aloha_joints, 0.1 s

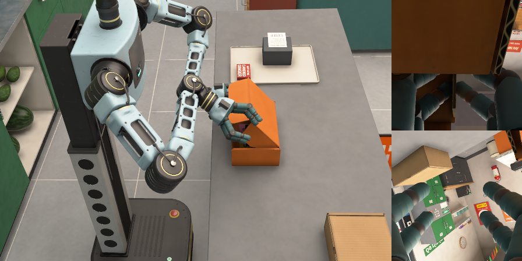R joints 50 45 -74 138 -4 -111 18, 468 -183 1083, 83 -33 -45, 49 82 29, 54, tips 18 -35 131, 19 35 131, -19 35 131, -19 -35 131. L joints 60 32 -121 113 -42 -102 29, 472 107 986, 100 4 2, -4 100 -3, 0, tips 19 5 130, 19 -8 129, -19 -8 130, -19 4 129. Torso joints 785. Base. Camera 420 -1233 2070, -8 72 -68, 100 6 -5
[1.054, 0.553, -2.109, 1.968, -0.727, -1.772, 0.512, 0.00, 0.019, 0.005, 0.130, 0.019, -0.008, 0.129, -0.019, -0.008, 0.130, -0.019, 0.004, 0.129, 0.874, 0.780, -1.296, 2.402, -0.068, -1.932, 0.306, 0.49, 0.018, -0.035, 0.131, 0.019, 0.035, 0.131, -0.019, 0.035, 0.131, -0.019, -0.035, 0.131, 0.785, 0.000, 0.000, 0.000]

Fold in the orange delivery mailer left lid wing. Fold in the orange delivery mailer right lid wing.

[1.052, 0.552, -2.109, 1.961, -0.726, -1.770, 0.516, 0.00, 0.019, -0.014, 0.119, 0.019, 0.019, 0.111, -0.019, 0.016, 0.114, -0.019, -0.019, 0.115, 0.992, 0.684, -1.288, 2.348, 0.140, -2.008, 0.394, 0.48, 0.018, -0.036, 0.131, 0.019, 0.035, 0.131, -0.019, 0.035, 0.131, -0.019, -0.036, 0.131, 0.786, 0.000, 0.000, 0.000]
